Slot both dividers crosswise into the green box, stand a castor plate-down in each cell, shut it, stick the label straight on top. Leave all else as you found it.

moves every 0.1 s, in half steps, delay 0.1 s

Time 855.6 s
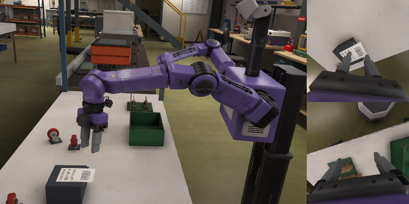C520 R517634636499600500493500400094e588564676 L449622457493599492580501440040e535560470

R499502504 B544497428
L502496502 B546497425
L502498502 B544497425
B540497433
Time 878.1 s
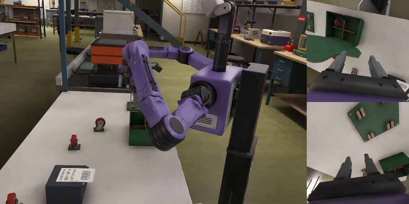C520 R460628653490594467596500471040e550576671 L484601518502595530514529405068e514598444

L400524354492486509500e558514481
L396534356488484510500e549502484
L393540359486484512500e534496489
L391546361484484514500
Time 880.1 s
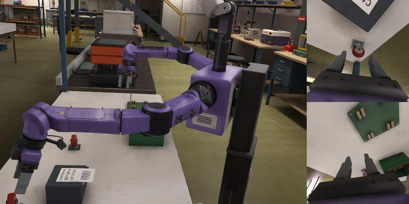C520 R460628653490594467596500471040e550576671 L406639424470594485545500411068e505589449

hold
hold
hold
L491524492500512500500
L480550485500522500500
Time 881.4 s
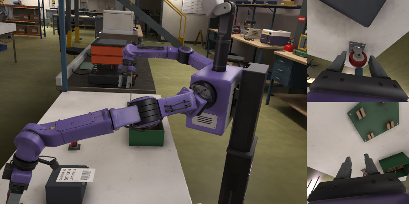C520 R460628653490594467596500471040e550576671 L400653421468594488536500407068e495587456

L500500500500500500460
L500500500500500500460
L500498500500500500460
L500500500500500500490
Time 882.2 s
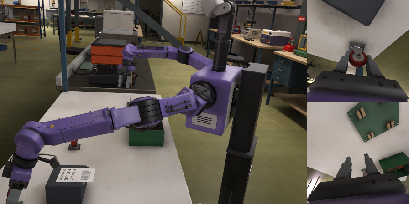C520 R460628653490594467596500471040e550576671 L400651422468594488535500406049e496587456

L518416600503528505500
L522420629505538507500
L525430646505542509500
L532442655505544507500
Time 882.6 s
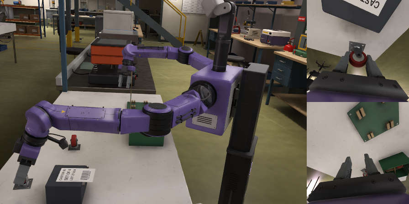C520 R460628653490594467596500471040e549576671 L403638437464593495520503402049e505589448

L540452656503544505500
L550460656504544503500
L558468655502542500500
L564474654500540498500
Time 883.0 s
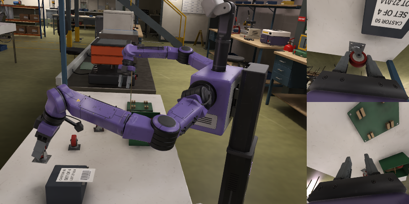C520 R460628653490594467596500471040e549576671 L410630462461592506495504400049e511599445

L570478653499538496500
L575480650497538495500
L578486646495536495500
L579488640495534495500
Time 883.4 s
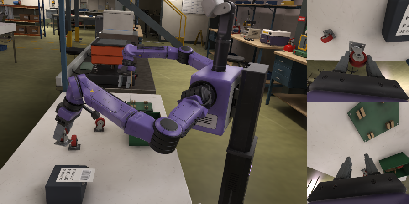C520 R460628653490594467596500471040e549576671 L421627486464593512475503403049e513601445

L573490625495530495500
L560494603495524495500
L543498572497518495500
L526500541
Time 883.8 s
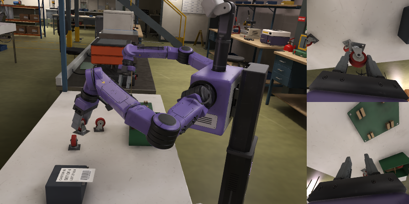C520 R460628653490594467596500471040e549576671 L432625506468594514460500408049e511597445

hold
hold
hold
hold
B500500501
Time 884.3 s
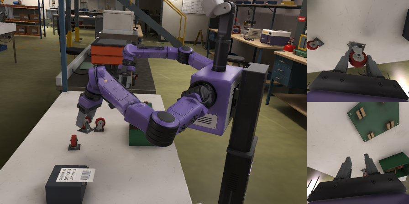C520 R460628653490594467596500471040e549576671 L434625509469594515457500410049e510595446

B499500508
B498500521
L501498496 B496500537
R499498494 B494500551
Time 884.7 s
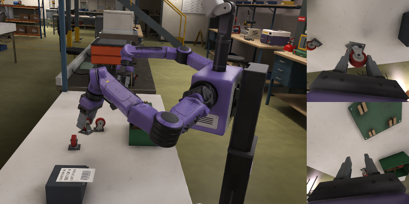C520 R457628649491594467597500474040e547576670 L436625504469594513460500408049e513595444

B492500562
L503498496 B491499569
B490499574
L502498498 B491499576
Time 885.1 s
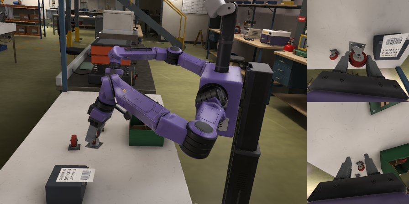C520 R445628621497594466600500492040e532576660 L452625475467594508478500403049e536596432

B491499573
R500500500 B492499569
B493499561
L502498502 B495500550
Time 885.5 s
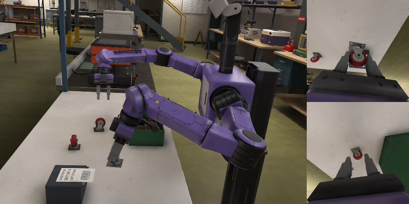C520 R439628590504594466599500513040e515576645 L475625448466594501498500400049e567596422

R499500504500500500500 L499498504 B497500536
B498500521
R499500506 L497500506
R499500506 L497500506
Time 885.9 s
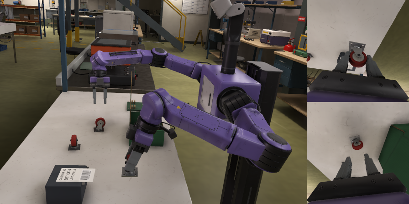C520 R438628576507594467598500521040e508576636 L486625438466594498506500400049e583596420

hold
hold
hold
hold
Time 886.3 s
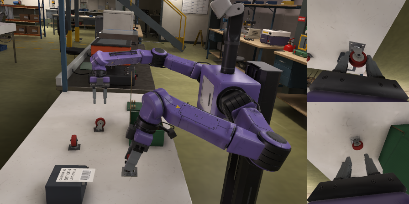C520 R438628577507594466598500521040e508576636 L486625439466594498506500400049e583595420

L500498500
hold
hold
R502526500500500500528 L506498525
R504552503 L511498555
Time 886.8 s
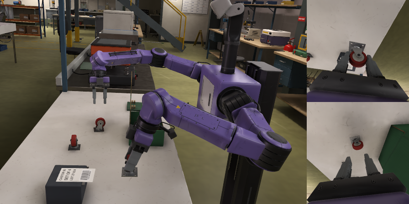C520 R438628577507594466598500521040e508576636 L486625438466594498506500400049e583595420

R506572503 L519496598502498498500
R503572505 L524496627
R502550502 L526496652
L528496663502498498500
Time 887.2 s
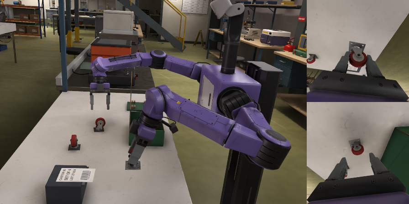C520 R439637577507594467598500522068e507579637 L488625451466594498507501400049e582593420

L528496667505498497500
L527498669
L523498670
L519500671
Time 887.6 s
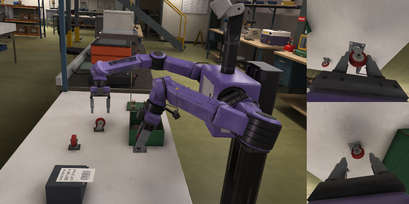C520 R439641577507594467598500521068e507580637 L493624477467595498509501400049e573579422

L513500670e393376584
L507502671e386388605
L499506672e385404623
L488508672502502500500e386420640
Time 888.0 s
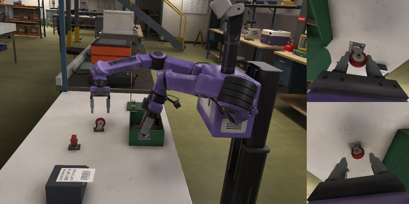C520 R439641577507594467598500521068e507580637 L495624504468595498509501400049e556558434

L475510670500502502500e393440651
L465512665e402460656
L463514652499504504500e418478647
R502500500 L466516632499504504500e437492630
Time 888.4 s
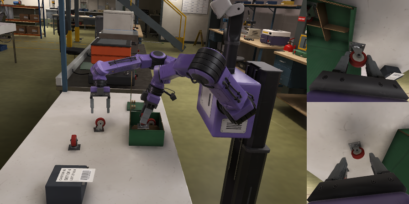C520 R439641577507594467598500521068e507580637 L492626531468595497509500400049e538546458

L476522595e454504594
L486526559
L492522527
hold
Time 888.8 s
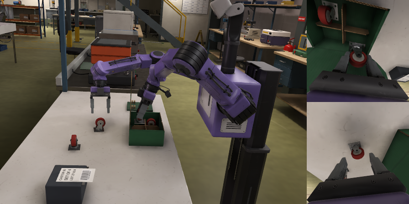C520 R439641577507594466598500521068e507580637 L488629549466594497507499400049e529545476

L498502502
hold
hold
hold
R501526492500494500500 L498532500
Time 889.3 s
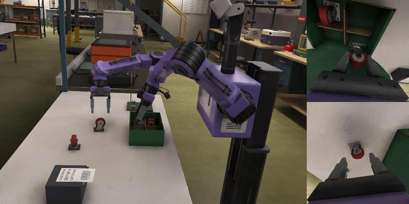C520 R439641577507594466598500521068e507580637 L488631550466594498507500400049e529546478

R503552482500492500500 L496564499e477526515
R504574474500492500500 L496598499e466538523
R504574474 L496606499e464544525
R505552481500498500500 L500594500e468540523
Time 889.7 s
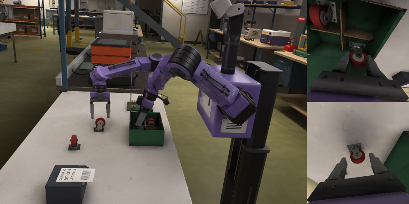C520 R439648574509594467597500525068e506583635 L487641550466594497507500400049e526549480

L502572498
L504540501
L502518500
hold
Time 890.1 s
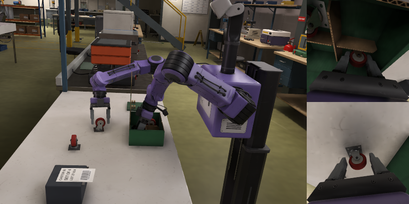C520 R440653573509594467597500526068e506586634 L487653550466594498507500400049e521555483

R500500500
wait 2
R500500500500500500460 L500502498498500500519
R500500500500500500460
R500500500500500500460
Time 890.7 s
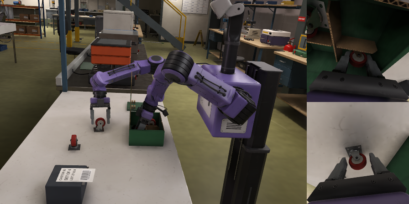C520 R440654573509594467597500526065e506586634 L487653550466594498507500400050e521555483

R500500500500500500490 L500500500
R501488504500502500490 L500486498
R504468513500506500490 L501460496
R512446538500514500500e520468552 L503428484e526470464
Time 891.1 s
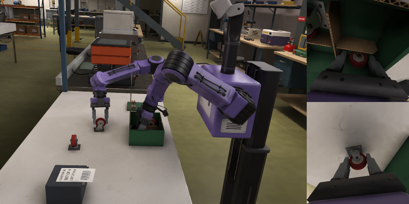C520 R440653573509594467597500525049e506586634 L487653550466594497507500400068e521555484

R525432573502526502500e538456589 L506400462498502498500e542460440
R537432609504540503500e559452621 L511394433497504495500e554462414
R545442635504550503500e578454634 L514404399493504495500e566470393
R551454648504556501500e594464635 L517428371491506492500e572486378
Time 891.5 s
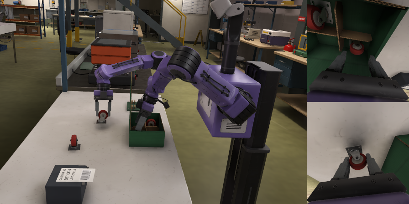C520 R443644582503594467599501513049e511580646 L488639545467594497506499400068e527549475

R556462653504560501500e605476626 L518454351489506492500e576506370
R569464647506564501500e617486618 L509476343491508491500e576526370
R587462636508570499500e628496610 L495490343494508489500e573546376
R608456607511574498500e629506594 L466500359500510488500e557560396
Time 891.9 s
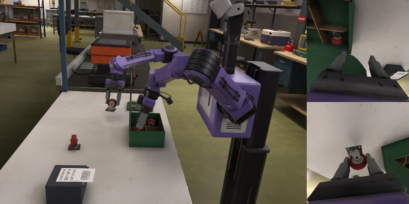C520 R451637606491595470598503480049e527575667 L490630523470595494502495400068e539549455

R629454565511576494500 L436508384507512485500e530566426
R639452516511576492500 L399516421515510484500e494560463
R641456470509576491500 L371520457521510485500e455550503
R621464426505578493500 L354522491522504489500e428540535
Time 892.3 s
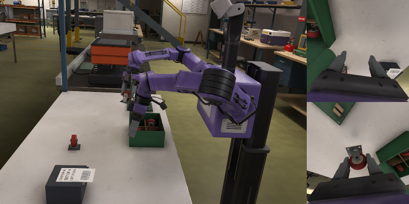C520 R471630620482596481582504442049e547577681 L482630504477597499496498400068e545559440

R595476390499580496500 L345522518519500495500e411532563
R557490363493580503500 L345520542512492502500e405526584
R523502346491578509500 L349518559502484511500e404520606
R497512345490570513500 L354516574495476517500e409516623
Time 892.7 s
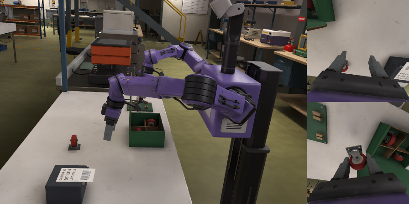C520 R488625605478597491549503413049e547569679 L458633504483598509495509401068e533564448

R484516358490562515500 L361514583488470522500e417516640
R484522388492546513500 L375512583484470524500e430520645
R490528425494530509500 L395512574484474522500
R494528461495516505500 L422516554487480516500
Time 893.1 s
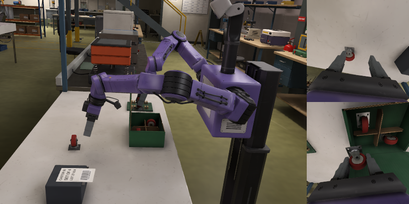C520 R486627582468595497514501401049e533552659 L435636516473596502509504400068e519567469

R499518484 L448526532
L471530514497494506500
L485522504
L494510501
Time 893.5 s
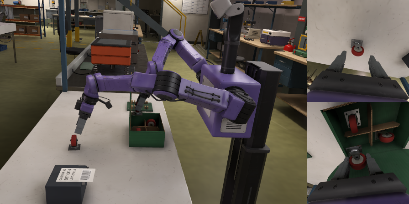C520 R485631577466594497507500400049e529550653 L425639523468594494517499401068e514572484

hold
hold
hold
R500500488500498500500
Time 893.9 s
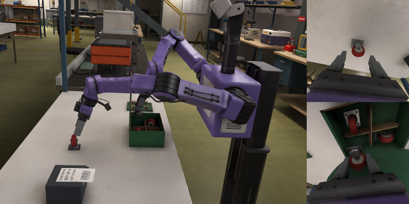C520 R485631577466594497507500400049e529550653 L424641523467594494517500402068e513573484

R502500478500496500500
R502500476
hold
hold
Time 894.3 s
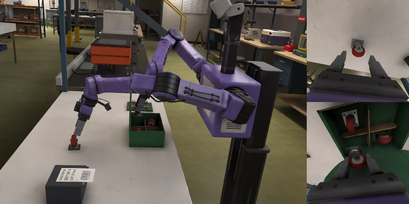C520 R485631574466594497508500400049e528550651 L424641523467594494517500402068e513573484

hold
hold
hold
R502530502e488514498 L492526497
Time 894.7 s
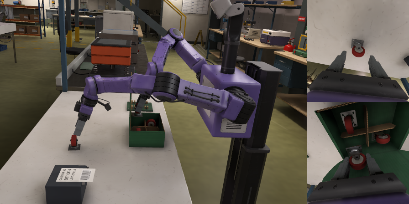C520 R485631574466594497509499400049e528550650 L424641523467594494517500402068e513573484

R501564504e475526494 L483552495
R501598506e464536486 L475574494
R499608504500500500500e459540479 L472574496
R500594502e464536482 L480554497
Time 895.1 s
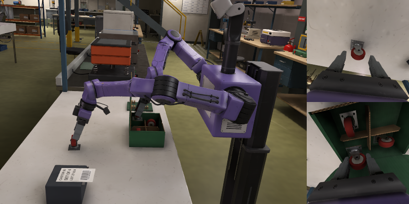C520 R486639574466594497508500400049e525553649 L422647522467594494517500402068e512578486

R502570498e470530483
R502540498
hold
hold
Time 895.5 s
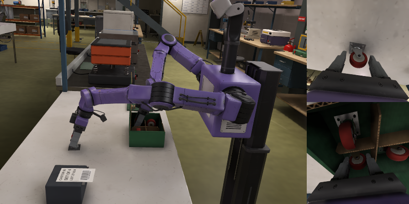C520 R485652574466594497508500400049e519558647 L419654522467594494517500402068e511583489

hold
R502502500500500500513 L500500500500498500460
L500498500500498500460
L500498500500500500460
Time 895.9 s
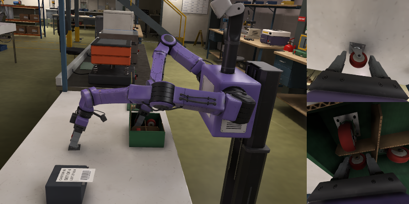C520 R485653574466594497508500400062e519558646 L419654522467594494517500402058e511583489

R500498500 L500498500500500500490
R500494500 L500496498500500500490
R500470502 L507478495502502500490
R501440506500496498500 L520458489502504498500
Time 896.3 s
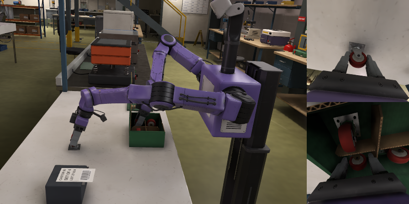C520 R486653574466594497508500400062e519558646 L419654522467594494518500402049e511583489

R503402519501490496500e551474551 L547440473505508497500
R508376538501478492500e568482578 L580434456509514493500
R515378571504460486500e583510611 L609442439512520490500e558432355
R520394602507442481500e593540626 L629452430514524488500e574446344
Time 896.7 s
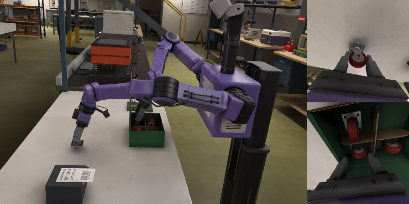C520 R486640577468594496513500401062e526555653 L425646519468595497514502401049e514574480

R511424631510422477500e593570624 L639464427512524486500e585464348
R494444647512410478500e582582604 L645468430512524486500e598476360
R460458646513402482500e556572570 L650468437508520487500e603484375
R426464632510398489500 L653464446506518491500e611488388
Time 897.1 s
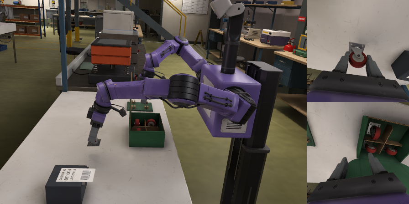C520 R488625595481598490549501413062e541563673 L446639507473596508502509400049e526567455

R390464606507400495500 L656458462501512496500e613488405
R366462580502402498500 L653454480496506501500e610488423
R350456549500406502500 L650450510491498507500e593480448
R345450520496410501500 L642452539488494510500e569468477
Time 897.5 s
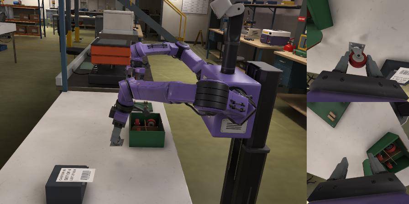C520 R476620612491599486584500446062e541569676 L468634500477596512494511401049e545564437

R347446494495414503500 L626460575488490512500e531446511
R354444476494420501500 L607472602488488510500e494422550
R377452470494434501500 L585488625491488507500e459410589
R405464473494450501500 L568500641493488505500e440406620
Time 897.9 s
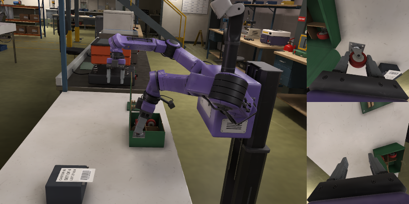C520 R449610616501598482600499500062e524566660 L492625509469595504498504400049e552557437

R442480481496470501500 L555508651497490504500e432414643
L548512656497490504500e434426657
L541514644500492502500e445446653
L534516625500492502500e458464637
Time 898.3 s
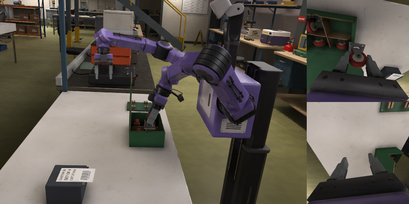C520 R437605612506598479597499522062e514567644 L502626532466594499505500400049e543542458

R500500500502500502500 L524522589
L514526553
L506522523
hold
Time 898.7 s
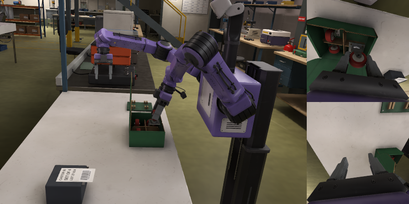C520 R436605612505598480597500523062e514567644 L506629548466594497508500400049e537538477

hold
hold
hold
L500532500
L498566498e473520526
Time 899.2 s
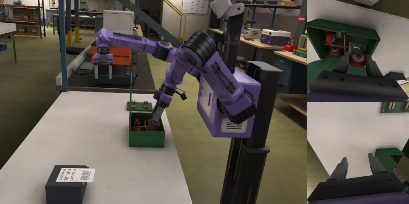C520 R436605612505598480597500523062e514567644 L507631549466594497508500400049e536538478

L498600498e459532540
R498500500 L498608498e455538543
L502594500e461536540
L502572498
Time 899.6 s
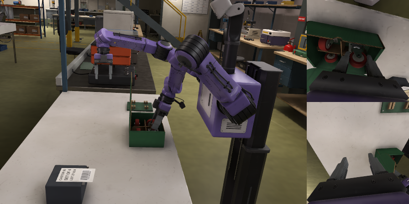C520 R436605612505598480597500523062e514567644 L506644549466594497508500400049e531542484

L502540500
L502518498
hold
hold
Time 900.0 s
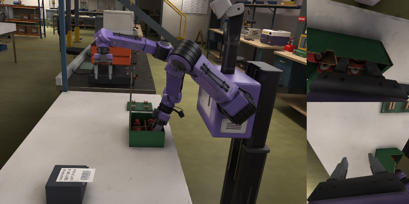C520 R436605612505598480597500523062e514567644 L506653549466594497508500400049e527546488

hold
L500502500500500500513
hold
hold
hold
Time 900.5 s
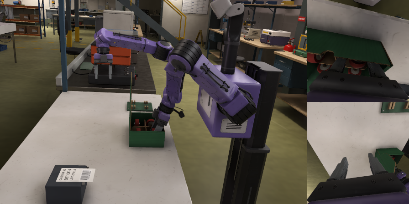C520 R436605612505598480597500523062e514567644 L506653549466594497508500400062e527546488

L500494500
L500470498
L499440494500502498500e524478463
L493404483500510498500e538474427
L487382468501520496500e548482392
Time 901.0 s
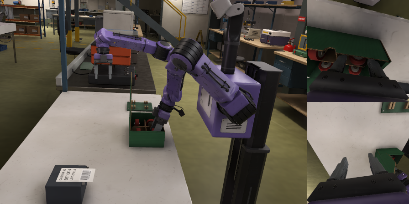C520 R436605612505598480597500523062e514567644 L506650549466594497508500400062e529544486

L474382437499538492500e551508350
L464398407500556490500e555542324
L450424381498572488500e554578314
L443446365496580487500e558598331
